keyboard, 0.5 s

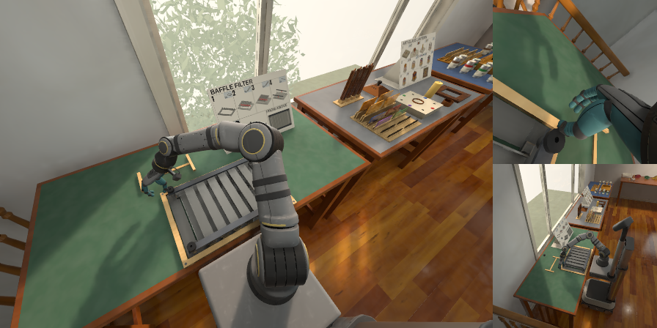R -332 596 376, 0 100 0, -94 0 -34, 31, tips 20 20 104, 20 64 106, 6 64 106. Base. Camera 651, 0 76 65, 100 0 0

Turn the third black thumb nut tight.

> d27 f1 s3 q10 z6 thumb -8 -6 1
